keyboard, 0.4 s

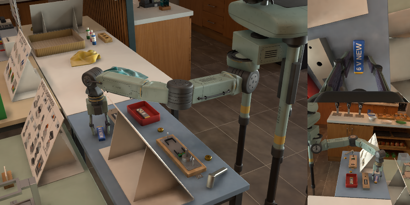R -261 796 1252, 0 100 0, -97 0 -23, 46. Base. Camera 1621, -2 47 88, 100 4 0

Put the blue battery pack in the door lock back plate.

> x26
